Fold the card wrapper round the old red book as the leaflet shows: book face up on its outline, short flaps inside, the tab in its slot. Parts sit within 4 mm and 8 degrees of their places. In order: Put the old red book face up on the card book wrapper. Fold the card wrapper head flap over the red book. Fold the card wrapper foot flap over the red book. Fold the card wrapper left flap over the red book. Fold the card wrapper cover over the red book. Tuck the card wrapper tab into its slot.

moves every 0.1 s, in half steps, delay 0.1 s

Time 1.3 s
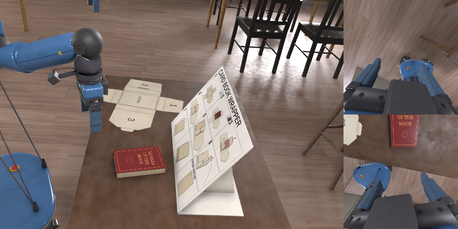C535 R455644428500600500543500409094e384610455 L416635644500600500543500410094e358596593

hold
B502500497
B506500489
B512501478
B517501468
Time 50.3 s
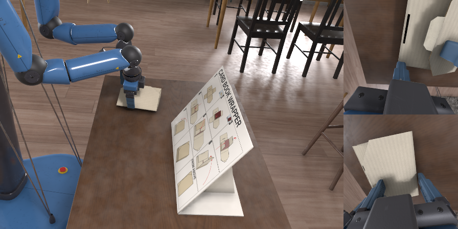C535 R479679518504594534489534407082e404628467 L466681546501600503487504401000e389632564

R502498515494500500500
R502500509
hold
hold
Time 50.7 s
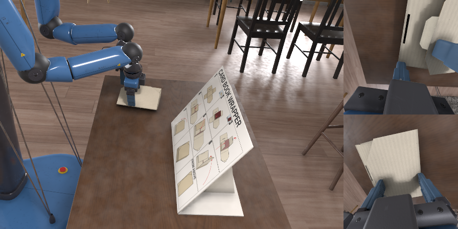C535 R479679520504595531489532406083e405627468 L466681546501600503486503401000e389632564

R501504490496500501487
R499504479493500502477
R497510472498500501500
R497518472508500500500
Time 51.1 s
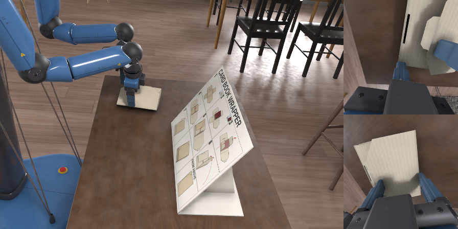C535 R479679518504595530489530405078e404628467 L466681546501600503486503401000e389632564

R499520481519500499500
R502516494523500498500
R503510505
R503502511498502499500
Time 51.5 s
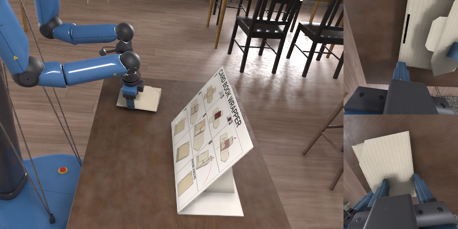C535 R479681515505590544490544411060e401629463 L466681546501600503486503401000e389632564

R502498515492502500500
R504498516491500502500
R504498516491500502500
R504498516490500499500
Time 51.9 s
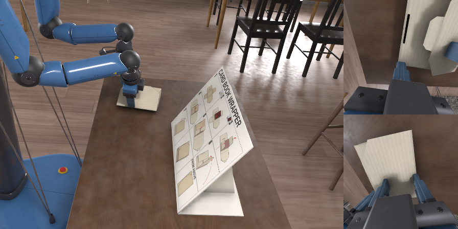C535 R479680517504592539489540409059e403628465 L466681546501600503486503401000e389632564

R503498511494500500500
hold
hold
hold
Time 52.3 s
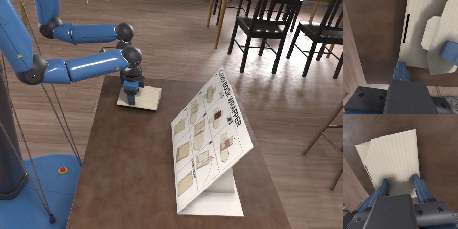C535 R479679519504593536489536407059e404628466 L466681546501600503486503401000e389632564

R501502502500500500533
hold
hold
hold
hold
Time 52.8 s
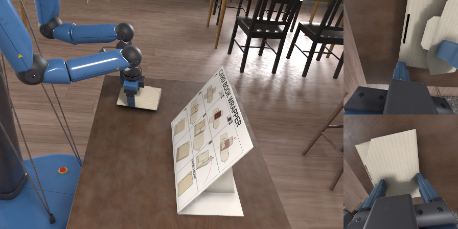C535 R479679519504593536489536407089e404628466 L466681546501600503486503401000e389632564

hold
R503504495498500499500
R504508486494498500500
R504512485498498501500
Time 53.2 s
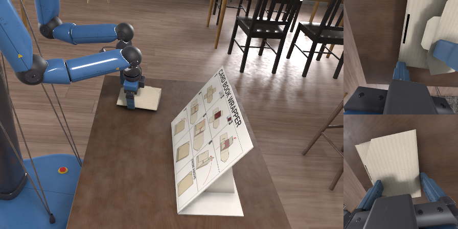C535 R479679518504593536490536407093e404628466 L466681546501600503486503401000e389632564

R503516488508500500500
R502516492511500499500
hold
hold
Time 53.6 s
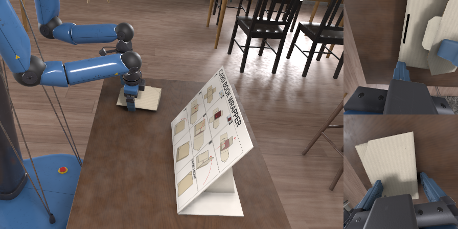C535 R480681517505591542491542410093e402628465 L466681546501600503486503401000e389632564

hold
R501506502506502502487
R501504504513502499477
R501500504504500499500
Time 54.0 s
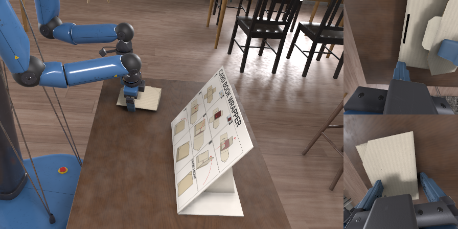C535 R479681517505588547491547412092e401629464 L466681546501600503486503401000e389632564

R501498502494500500468
R501498502491500502500
R503498505491500502500
R504498509489500501500
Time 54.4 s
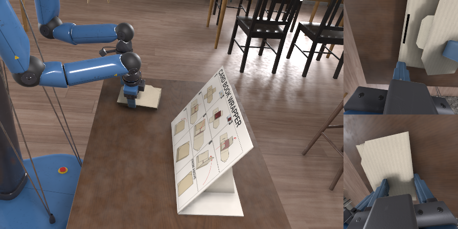C535 R479680518505591542490542410060e402628465 L466681546501600503486503401000e389632564

R503498511489500501500
R502498509
hold
hold
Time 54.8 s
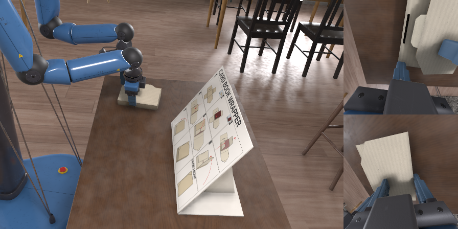C535 R480680519504593538490538408060e404628466 L466681546501600503486503401000e389632564

R503500505494500500500
R502502509487500501500
R502502509483500502500
R502504507483500502500
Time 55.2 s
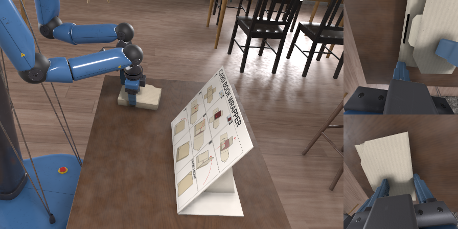C535 R480680521503595530490530405061e406627469 L466681546501600503486503401000e389632564

R503504505487500503500
R503502503489500501500 L500512500
R503502505492500500500 L501512498
R502500507494500500500 L499512496
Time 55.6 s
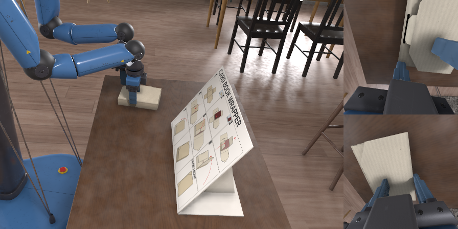C535 R480681522503598521490521403061e408626472 L466681546501600503486503401000e389632564

R502500507496500501500 L500512494
R501500504496500501500 L498512491
R501500502 L499512489
R502502501498500501500 L498512491
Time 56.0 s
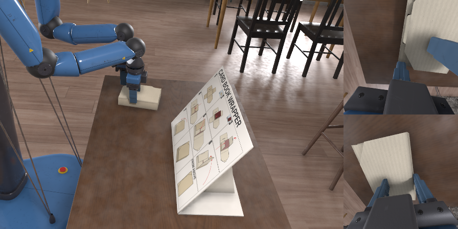C535 R480681523502598518490518402061e409625473 L466681545501600504486504401000e389632564

R502504501496500501500 L499514496
R501506502494500500500
R501508502498500499500 L500514500
R501510502504500501500
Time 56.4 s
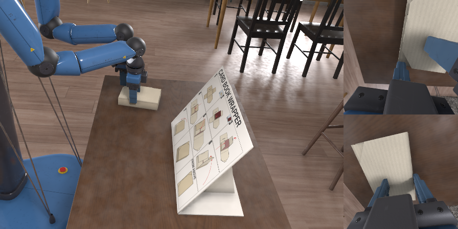C535 R480681523502599515490515402061e410625474 L466681544501600503486504401000e389632563

R502510501
R502510501502500501500
hold
hold
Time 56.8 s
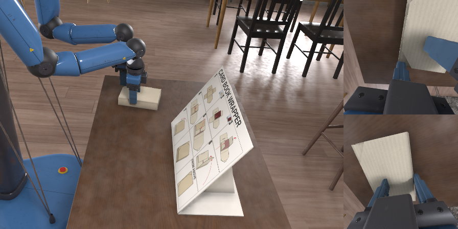C535 R480681523502599517490517402061e410625473 L466681544501600503486504401000e389632563

R501490498501500498500 L500496500494500500500
R498468493500500494519 L502474501490500497540
R489440480501500490500 L502446507487500493540
R474424464501500488500 L500430515486500490540
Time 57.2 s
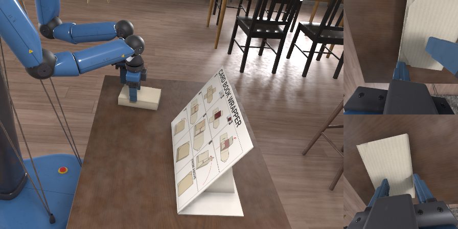C535 R479674521506598517490518402070e406627471 L467675545504600497486497401000e388632564

R457428450499500487500 L498430531486500490540
R443440440499500487500 L502436548484498490540
R438450436501500488500 L505446559484498490540
R441458441501500490500 L505456559486500490540
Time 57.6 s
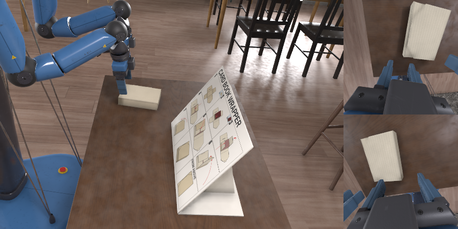C535 R468660508516597518492519402080e392631463 L467660554512598485487486402052e385632563

R456470455500498492500 L503468544490500491528
R472482472500500494500 L503480528491500494500
R487492486499500496500 L501492513495500497500
hold
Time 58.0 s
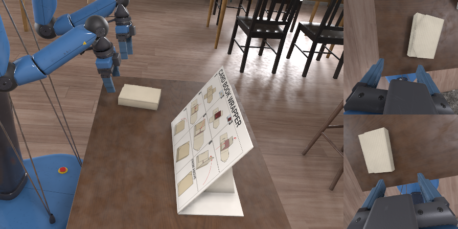C535 R461655502522596518494520402080e383632458 L467655561517596478485480403080e385632563

hold
hold
hold
L500500500
R498500501
